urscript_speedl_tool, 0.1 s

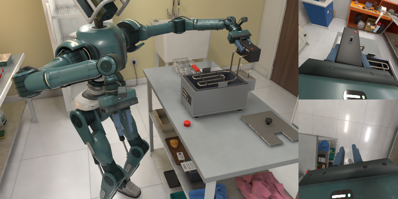R -93 490 665, 16 94 -29, -81 -4 -58, 24. L 491 465 1303, 23 42 -88, -97 2 -24, 52. Base. Camera 779, -2 50 87, 100 3 0

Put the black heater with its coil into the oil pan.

speedl(in_tool([0.000, 0.000, 0.000, 0.00, 0.00, 0.00]), a=5) # right
rq_move(198) # right
speedl(in_tool([-0.131, -0.008, 0.047, -0.07, 0.13, 0.07]), a=5) # left
rq_move(158) # left
set_base([0.000, 0.000, 0.00])
